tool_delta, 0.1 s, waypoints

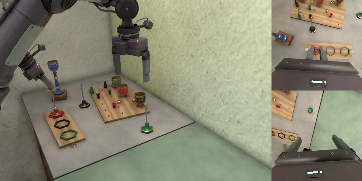R -31 295 773, 0 100 0, 76 0 -65, 110. L -403 421 1031, 45 86 25, 47 0 -88, 19. Base. Camera 1406, -3 42 91, 100 6 0

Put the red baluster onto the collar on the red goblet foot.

R500500500500500500500 L499501503500500500495 B500500500
